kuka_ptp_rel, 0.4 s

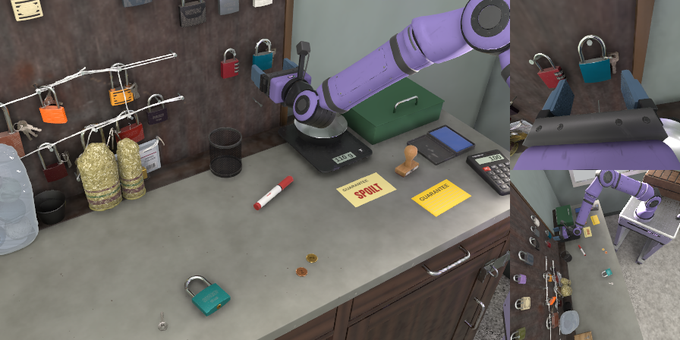R joints 54 57 30 88 11 -57 152, 926 -605 228, 68 -73 1, -73 -68 -5, 78. Camera 683 551 876, 18 -75 -63, -97 -24 1

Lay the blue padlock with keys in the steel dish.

PTP_REL {A1 -0.79, A2 2.91, A3 -0.13, A4 -7.10, A5 -0.24, A6 4.02, A7 -0.73}
